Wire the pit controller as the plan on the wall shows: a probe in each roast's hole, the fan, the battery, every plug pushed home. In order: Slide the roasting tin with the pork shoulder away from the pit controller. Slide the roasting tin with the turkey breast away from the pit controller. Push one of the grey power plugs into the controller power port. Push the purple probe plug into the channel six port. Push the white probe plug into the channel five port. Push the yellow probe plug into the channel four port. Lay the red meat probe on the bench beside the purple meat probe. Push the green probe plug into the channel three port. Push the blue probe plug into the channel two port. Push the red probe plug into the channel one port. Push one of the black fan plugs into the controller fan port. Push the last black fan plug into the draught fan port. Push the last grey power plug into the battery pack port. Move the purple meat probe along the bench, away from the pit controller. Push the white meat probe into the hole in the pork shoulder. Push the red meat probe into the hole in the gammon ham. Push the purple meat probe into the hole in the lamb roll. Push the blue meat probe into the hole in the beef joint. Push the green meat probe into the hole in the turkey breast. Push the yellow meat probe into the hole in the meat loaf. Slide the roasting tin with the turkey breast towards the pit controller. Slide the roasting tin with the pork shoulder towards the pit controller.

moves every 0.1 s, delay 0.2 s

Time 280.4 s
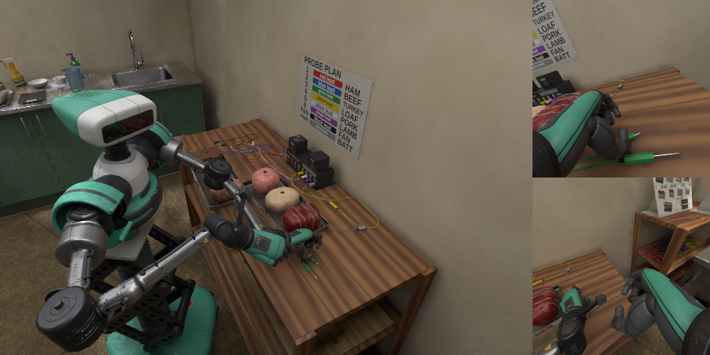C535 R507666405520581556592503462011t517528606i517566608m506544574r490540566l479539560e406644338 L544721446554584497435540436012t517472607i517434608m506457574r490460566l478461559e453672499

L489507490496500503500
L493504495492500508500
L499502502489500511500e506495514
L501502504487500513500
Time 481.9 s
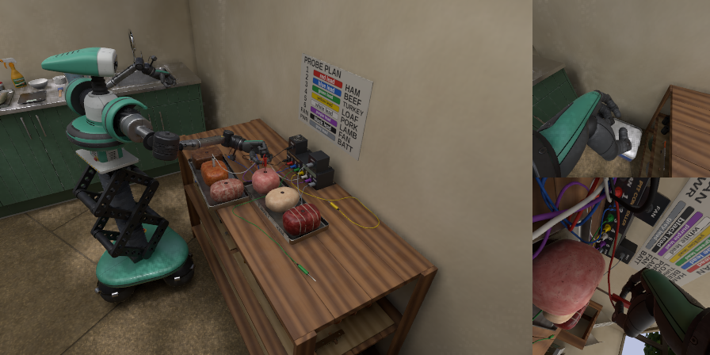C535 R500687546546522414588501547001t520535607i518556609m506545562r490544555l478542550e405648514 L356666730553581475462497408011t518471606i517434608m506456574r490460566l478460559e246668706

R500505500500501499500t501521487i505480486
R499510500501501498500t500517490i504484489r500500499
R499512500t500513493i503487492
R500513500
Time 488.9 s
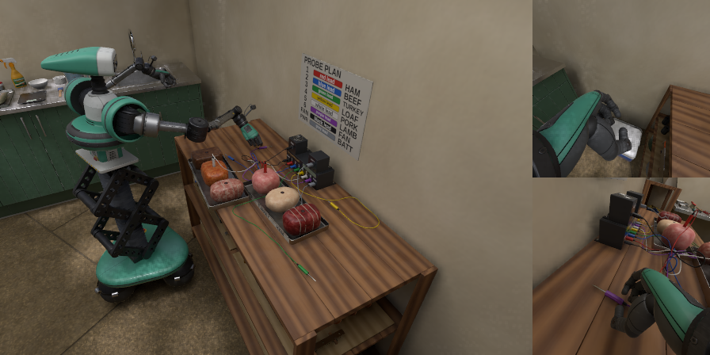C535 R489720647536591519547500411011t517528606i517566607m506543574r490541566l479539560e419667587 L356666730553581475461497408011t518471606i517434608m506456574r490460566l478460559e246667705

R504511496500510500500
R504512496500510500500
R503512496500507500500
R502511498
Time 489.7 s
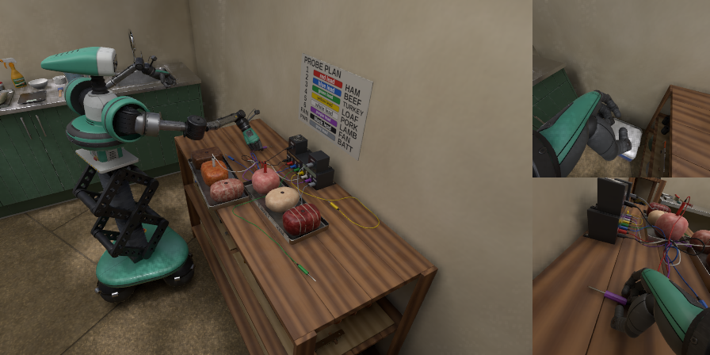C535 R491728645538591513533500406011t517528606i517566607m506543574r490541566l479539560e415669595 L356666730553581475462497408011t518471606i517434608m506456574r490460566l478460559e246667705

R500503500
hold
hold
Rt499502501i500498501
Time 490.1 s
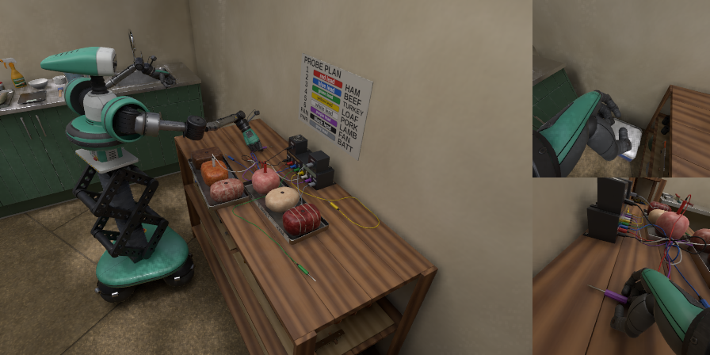C535 R491728645539591514533500406011t518528606i517566607m506543574r490541566l479539560e415669595 L356666730553581475461497408011t518471606i517434608m506456574r490460566l478460559e246667705

Rt500504501i501495501
hold
Ri501495500
Rt499502500i500495500
Rt499502500i500495500
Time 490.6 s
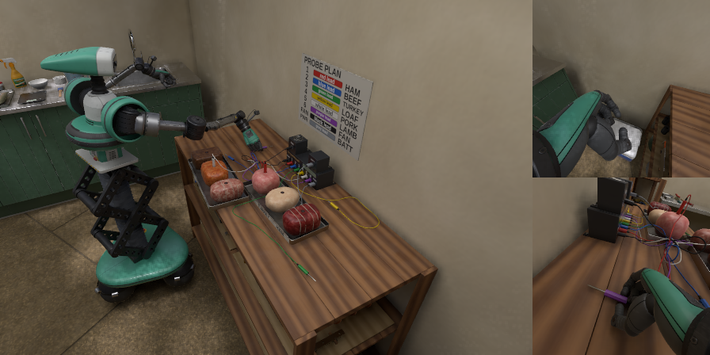C535 R491728646539591514534500406006t518532606i518561608m506543574r490541566l479539560e415669596 L356666730553581475462497408011t518471606i517434608m506456574r490460566l478460559e246667705

R500503499500501500500t499503500i500495500
R500503499t499500500i500499500
Rt501509496i502491495m500500499r500500498l500500498
Rt502519489i504482488m500500497r500500497
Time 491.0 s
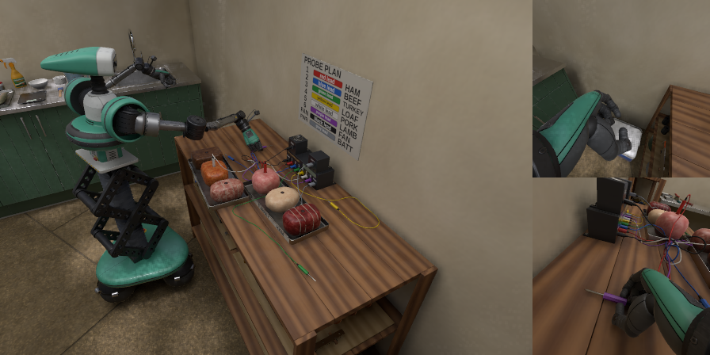C535 R491728645539591514533500405002t518533606i518557608m506543574r490541566l479539560e415669596 L356666730553581475461497408011t518471606i517434608m506456574r490460566l478460559e246667705

R500502499t503525484i505478483l500500497
R500496499i505478484m500500497r500500497
R500487499m500500497r500500497l501501497e506492494
R500473499t502523486i505479485m500500497r500500497
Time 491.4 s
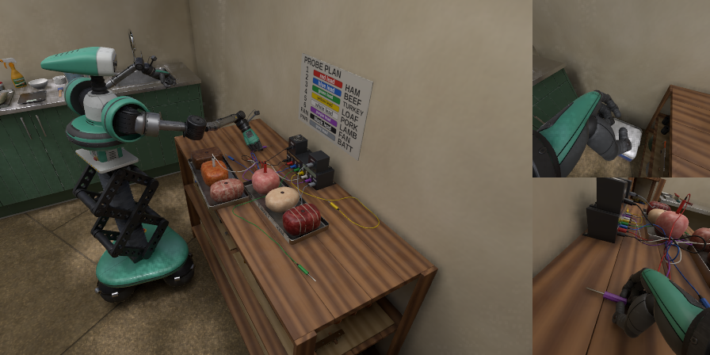C535 R491728645539591513533500406000t518535606i519556607m507543571r490540563l479539557e415669595 L356666730553581475462497408011t518471606i517434608m506456574r490460566l478460559e246668705

R500464499499499500500t502519489i504482488m500500497r500500497l501501498
R500465498495496500500t501514492i503485491m500500497r500500497l500500498
R500472498491492499500t501511494i503488493m500500497l500500498
R501479499488489499500t501514492i503486491m500500497r500501497l500500498
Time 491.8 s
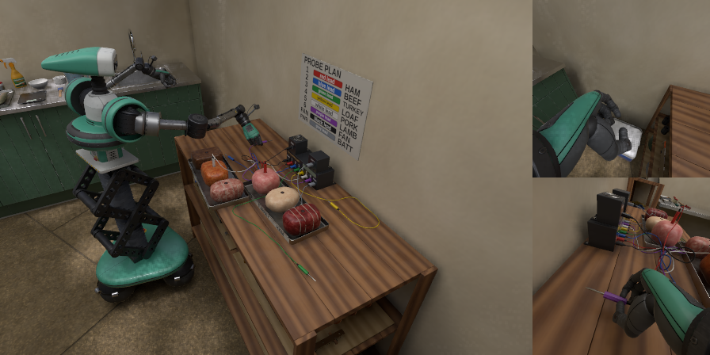C535 R491716645539591512535498406000t518535606i519556608m507543567r490540559l479540554e418664592 L356666730553581475461497408011t518471606i517434608m506456574r490460566l478460559e246668705

R501484499486487498500t501511494i503488493m500500497l500501498
R500486499485486498500m500501498
R500486499486486498500r499501499
R500485499486486498500t501512494m500502499l500501499
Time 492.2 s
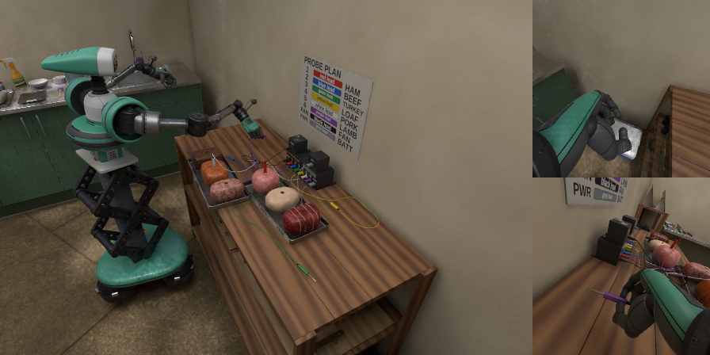C535 R491708644539592502550480416000t518535606i518556608m507544563r491541557l479541552e420662589 L356666730553581475461497408011t518471606i517434608m506456574r490460566l478460559e246668705

R500486499486486498500r499502499
R500486499486486498500t501513493i503487492
R500486499486487497500t501512494i503488494
R499486499485487497500e504490491
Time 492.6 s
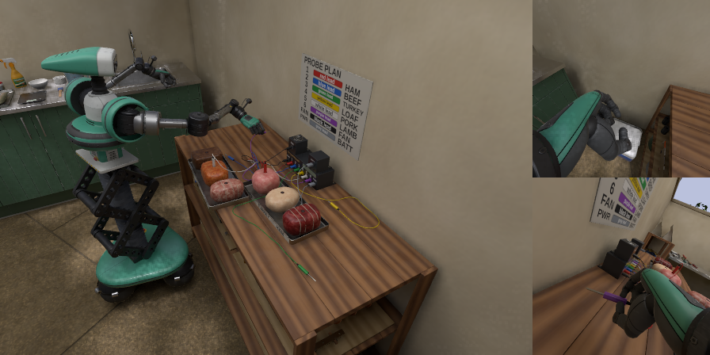C535 R492702643543590492565463433001t518535606i519556608m507546562r490543556l478542551e421659586 L356666730553581475461497408011t518471606i517434608m506456574r490460566l478460559e246668705

R500485499485487498500
R500485499486486498500
R500486498486486498500
R499487498486486498500
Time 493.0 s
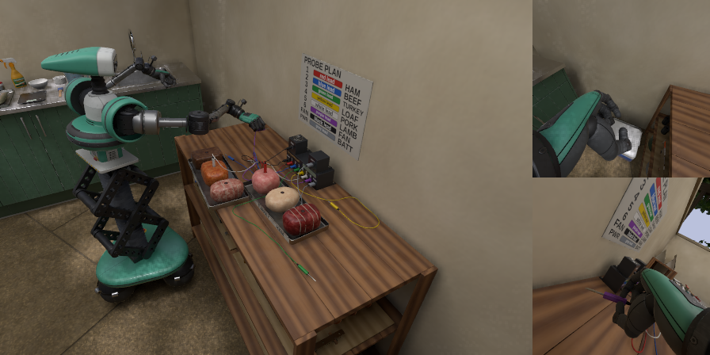C535 R492696643548586482574449455001t518535606i518556608m507546562r490543556l478542551e423656582 L356666730553581475461497408011t518471606i517434608m506456574r490460566l478460559e246668705

R500486499486486498500
R499486498486487498500
R499486498486487498500
R499486498486486498500
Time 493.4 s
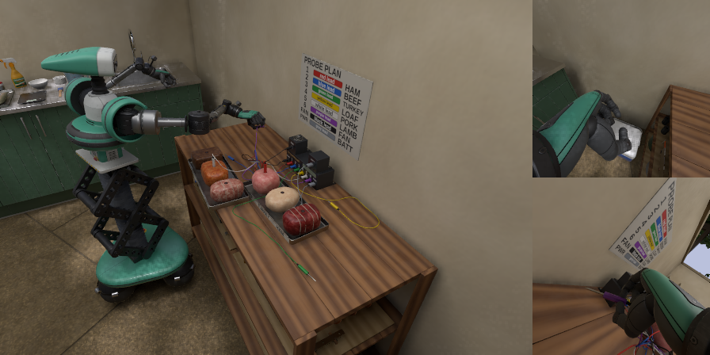C535 R492691642555580476578441482001t518535606i518556608m507546562r490543556l478542551e424653576 L356666730553581475461497408011t518471606i517434608m506456574r490460566l478460559e246668705

R500487498486486498500
R500486498486486498500
R500487498486486498500e501489483
R500486498486486498500
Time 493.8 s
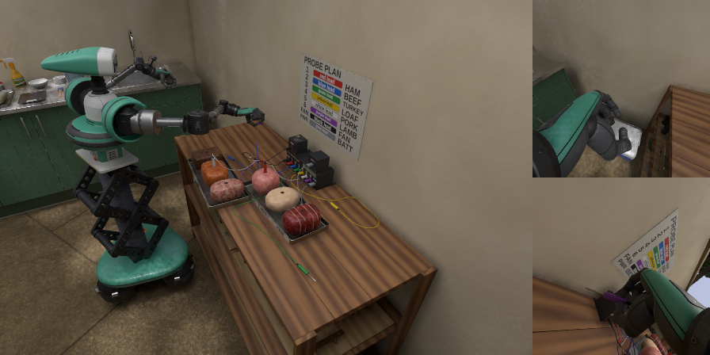C535 R492685641562573471578438509001t518535606i519556608m507546562r490543556l478542551e425650569 L356666730553581475461497408011t518471606i517434608m506456574r490460566l478460559e246668705

R499486498486487498500
R499487498486486498500
R499486498486486498500
R500486497486486498500
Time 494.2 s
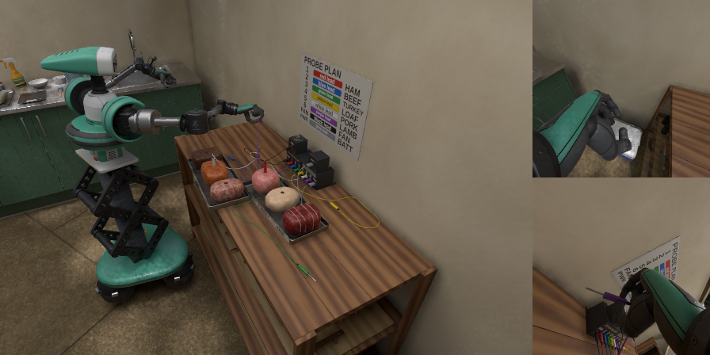C535 R492679640570565470571440536001t518535606i519556608m507546562r490543556l478542551e425646562 L356666730553581475461497408011t518471606i517434608m506456574r490460566l478460559e246667705

R500485497486486498500
R500486497486486498500
R499486497486486498500
R499487497486487498500
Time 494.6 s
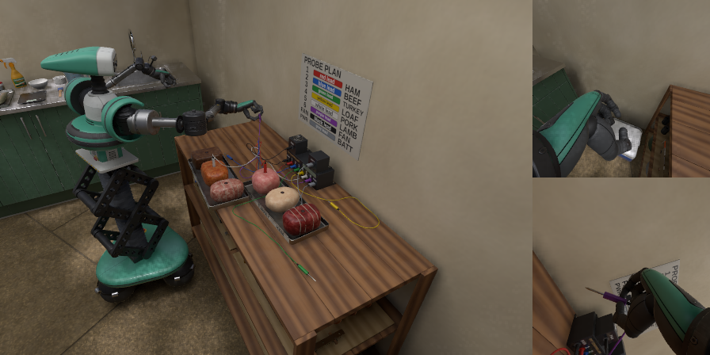C535 R492673639577557472560448561001t518535606i519556608m507546562r490543556l478542551e424644554 L356666730553581475461497408011t518471606i517434608m506456574r490460566l478460559e246667705

R500487497487487498500
R500489498489489498500
R500491498492491499500
hold
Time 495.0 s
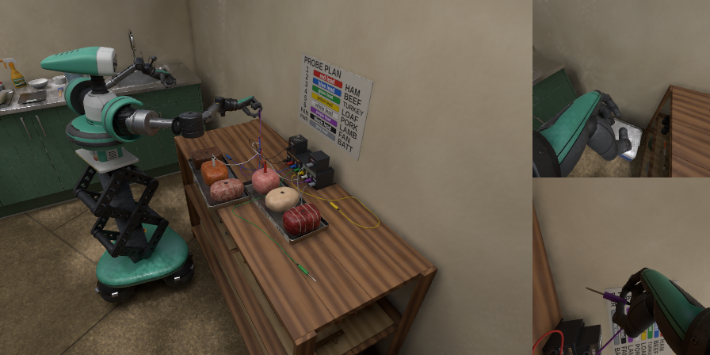C535 R493668638583550477546459579001t518535606i519556608m507546562r490543556l478542551e423642547 L356666730553581475461497408011t518471606i517434608m506456574r490460566l478460559e246667705

R500497500499498500500
R500499500
hold
hold
B500500499
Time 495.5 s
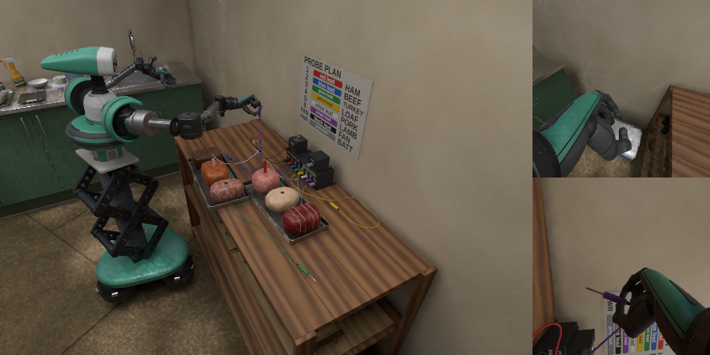C535 R493667638585549479543462582001t518535606i519556608m507546562r490543556l478542551e422642545 L356666730553581475461497408011t518471606i517434608m506456574r490460566l478460559e246667705

B496501492
B488503478
B479506462
R497497496500500499500 B472509448
B466512437
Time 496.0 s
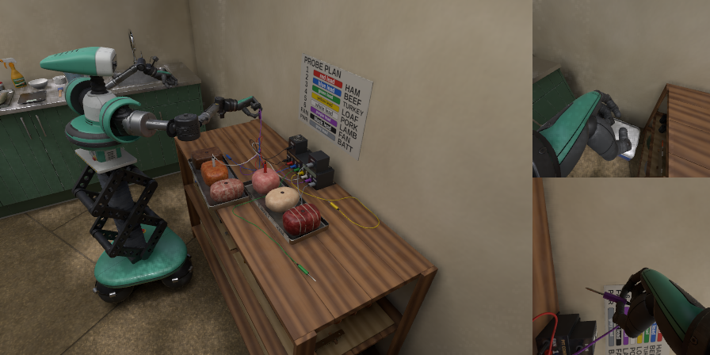C535 R492667626583549474547463580001t518535606i519556608m507546562r490543556l478542551e416642536 L361667725552581472456496410011t518471606i517434608m506456574r490460566l478460559e249667706

B461513428
B459514424
B460514424
B462513428
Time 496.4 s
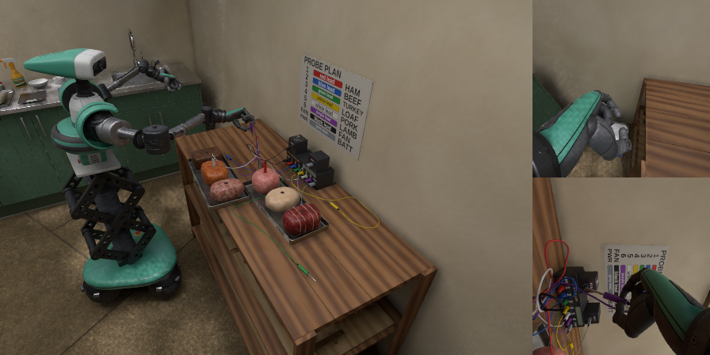C535 R479667581577549458562462569001t518535606i519556608m507546562r490543556l478542551e388642509 L370666704545581462440497420011t518471606i517434608m506456574r490460566l478460559e257667707

B466511436
Ri503488492 B472509448
B480507462
B488503478
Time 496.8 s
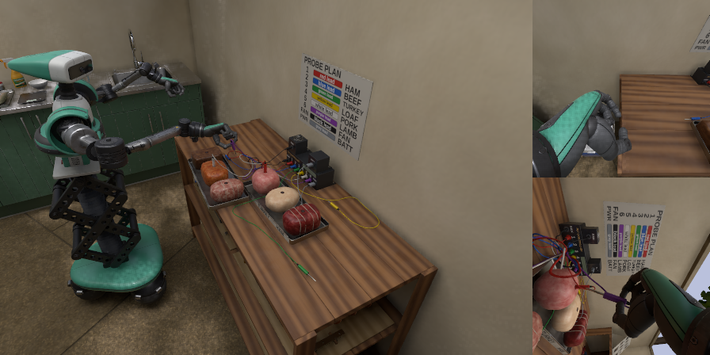C535 R460666543568548445573462557001t518535606i518556608m507546562r490543556l478542551e358642488 L375666684538581455426497432011t518471606i517434608m506456574r490460566l478460559e265667708

hold
hold
hold
hold
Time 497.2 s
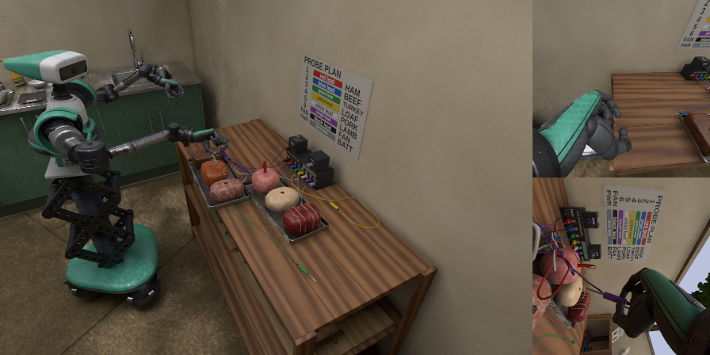C535 R456667536566549443575462554001t518534606i519556608m507546562r490543556l478542551e351642484 L376666680536581453424497435011t518471606i517434608m506456574r490460566l478460559e267667707

hold
hold
hold
hold
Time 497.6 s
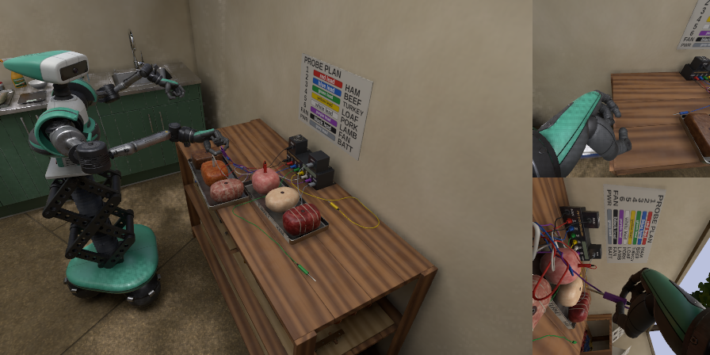C535 R456666536566548442575462554001t518534606i519556608m507546562r490543556l478542551e351642484 L376666680536581453424497435011t518471606i517434608m506456574r490460566l478460559e267667707

hold
R499501499497497501500
R499503497494494502500
R499506496491490503500
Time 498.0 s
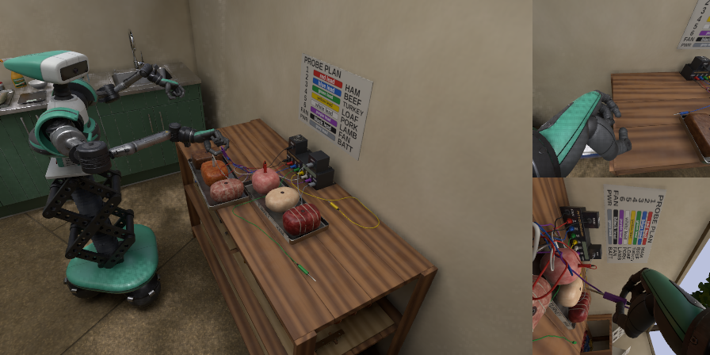C535 R456667536566548443575463556001t518534606i519556608m507546562r490543556l478542551e351642484 L376667680536581453424497435011t518471606i517434608m506456574r490460566l478460559e267667707

R499508496489488504500
R499508495487487505500
R499508496487487505500
R499508496487487505500t501513493i503487492
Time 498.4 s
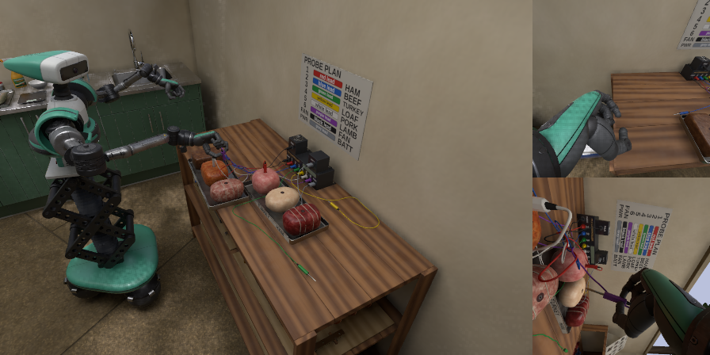C535 R456670534572543446567477571001t518534606i519556608m507546562r490543556l478542551e348643480 L376666680536581453424497435011t518471606i517434608m506456574r490460566l478460559e267667707

R499510497488488505500t501516492i503485490
R500517496492491504500t501512494i503488493
R500525496495495502500
R500528497498498501500
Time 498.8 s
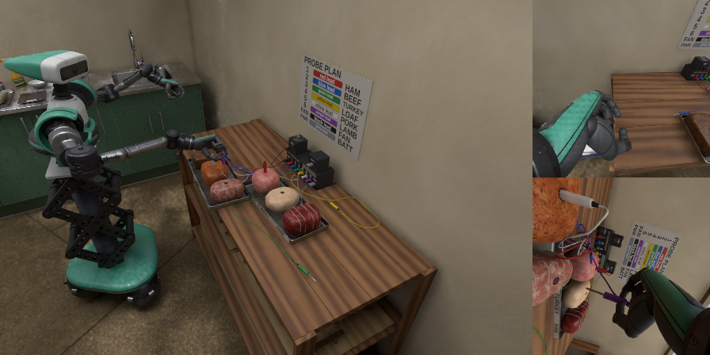C535 R456674533578540452555493583001t518535606i519556608m507546562r490543556l478542551e345643478 L376666680536581453424497435011t518471606i517434608m506456574r490460566l478460559e267667707

R500523499
R500513500
hold
hold
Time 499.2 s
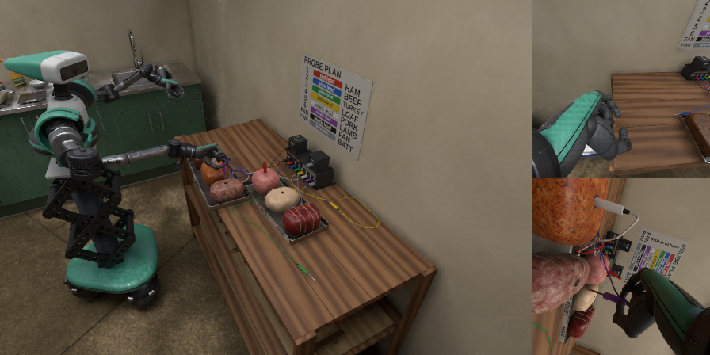C535 R457683532578540452554495584001t518534606i518556608m507546562r490543556l478542551e345645478 L376666680536581453424497435011t518471606i517434608m506456574r490460566l478460559e267667707

hold
hold
R500500499
hold
R499500498
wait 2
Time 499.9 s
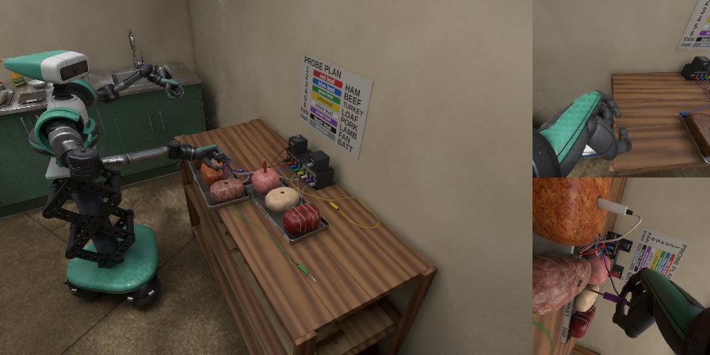C535 R457683532578540452554495584001t518534606i519556608m507546562r490543556l478542551e345645478 L376666680536581453424497435011t518471606i517434608m506456574r490460566l478460559e267667707

hold
R502503503
R503506505
R502508505
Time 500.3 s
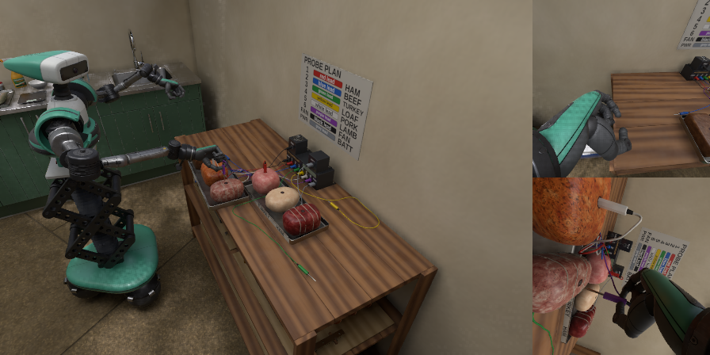C535 R457684532578540452554495584001t518534606i519556608m507546562r490543556l478542551e345645478 L376666680536581453424497435011t518471606i517434608m506456574r490460566l478460559e267667707

R501506503
R500505501
R500505500
R500506499
